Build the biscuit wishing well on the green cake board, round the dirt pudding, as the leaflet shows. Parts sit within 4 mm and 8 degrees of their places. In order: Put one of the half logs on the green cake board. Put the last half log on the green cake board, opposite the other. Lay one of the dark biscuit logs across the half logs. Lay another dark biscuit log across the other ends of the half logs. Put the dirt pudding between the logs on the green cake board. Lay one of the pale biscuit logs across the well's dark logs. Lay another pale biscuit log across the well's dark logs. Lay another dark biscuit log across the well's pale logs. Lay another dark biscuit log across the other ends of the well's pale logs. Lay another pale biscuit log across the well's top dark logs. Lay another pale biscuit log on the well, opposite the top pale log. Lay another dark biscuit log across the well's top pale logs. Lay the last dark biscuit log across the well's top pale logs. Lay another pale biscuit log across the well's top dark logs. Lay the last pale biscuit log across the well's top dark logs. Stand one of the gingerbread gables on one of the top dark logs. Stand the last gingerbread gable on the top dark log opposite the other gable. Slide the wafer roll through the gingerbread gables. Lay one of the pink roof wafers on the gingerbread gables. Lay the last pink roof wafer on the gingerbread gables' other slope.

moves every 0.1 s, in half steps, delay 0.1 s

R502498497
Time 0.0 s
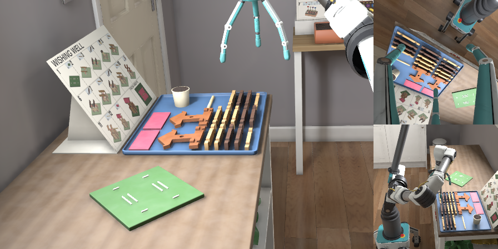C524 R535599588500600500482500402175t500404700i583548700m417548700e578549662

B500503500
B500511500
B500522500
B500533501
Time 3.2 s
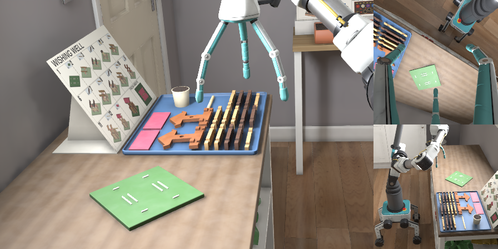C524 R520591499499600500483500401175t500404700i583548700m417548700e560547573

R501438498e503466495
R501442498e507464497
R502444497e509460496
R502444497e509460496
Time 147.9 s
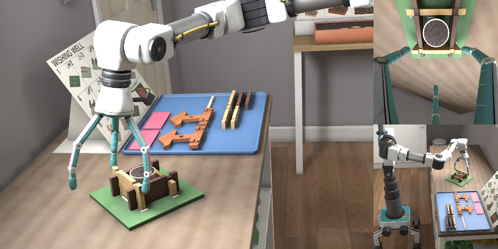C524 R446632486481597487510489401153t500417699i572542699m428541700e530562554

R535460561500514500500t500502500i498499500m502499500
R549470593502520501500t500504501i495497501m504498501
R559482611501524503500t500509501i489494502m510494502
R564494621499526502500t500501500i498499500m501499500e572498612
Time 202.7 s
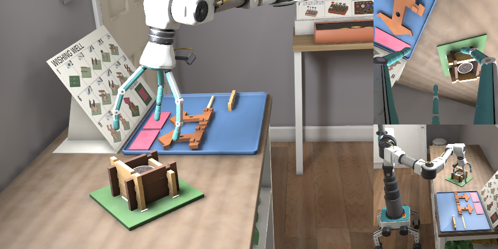C524 R464622530476597491487488402148t500420699i570541699m430540699e557556593

R558506627500520500500e600496563
R558506627500520500500e595488556
R558508627500522500500
R558508627500522500500
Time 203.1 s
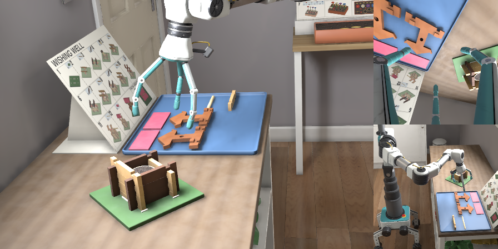C524 R475624554475597494474487404148t500420699i570541699m430540699e573555603

R558506627500522500500
R560506628501520498500
R560506628501520498500
R561508626503520499500
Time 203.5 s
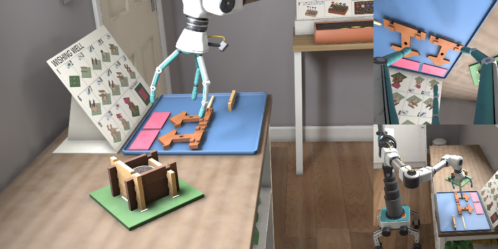C524 R484625576474597497463487408148t500420699i570541699m430540699e589554610

R558508627502520501500
R560506628502522501500
R560506628500522500500
R561506626500522500500
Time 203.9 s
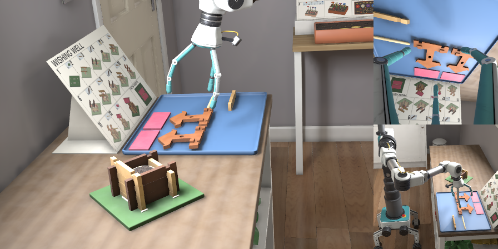C524 R494627597474597500452487413148t500420699i570541699m430540699e603553614

R561510626500520500500
R560514624500520500500
R553522612502518501500
R545532591503516499500
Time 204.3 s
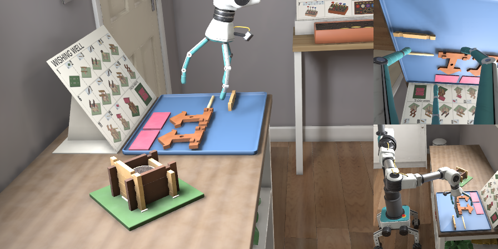C524 R502629616474597502444487419148t500420699i570541699m430540699e614551615

R530534558
R518530532
R509518512500502500500
hold
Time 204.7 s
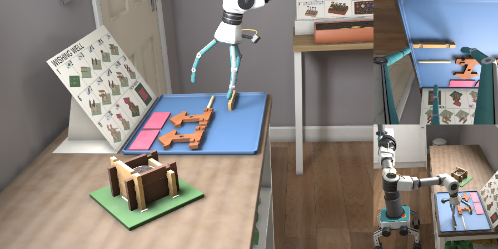C524 R509635632475597505437487423148t500420699i570541699m430540699e618551615

hold
hold
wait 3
R499504497
R498512496
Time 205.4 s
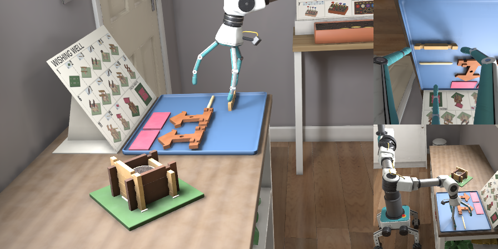C524 R510636632475597505437487424148t500420699i570541699m430540699e619551615

R498524496
R500530496
R502526497
R501516498
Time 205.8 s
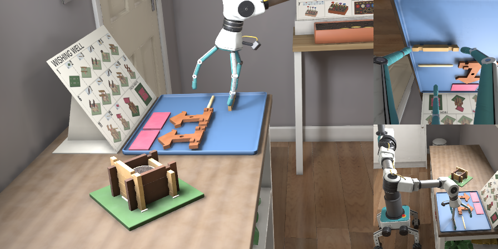C524 R509640632475597505437487424148t500420699i570541699m430540699e617552615

R501508498
hold
hold
Rt500504500i497498500m503498500
